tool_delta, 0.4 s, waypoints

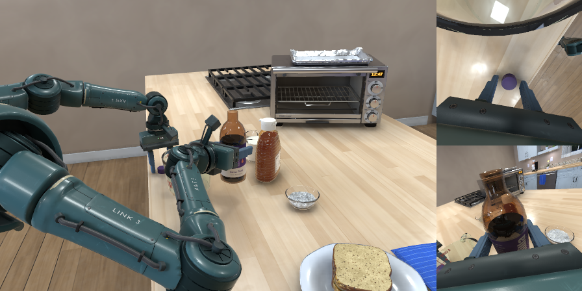R 28 369 858, 56 19 80, 82 0 -57, 66. L -198 510 1054, -1 100 0, -91 -1 -40, 46. Camera 527, -2 39 92, 100 4 0

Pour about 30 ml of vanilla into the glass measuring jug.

R501500500500500500490 L500500480500500500500
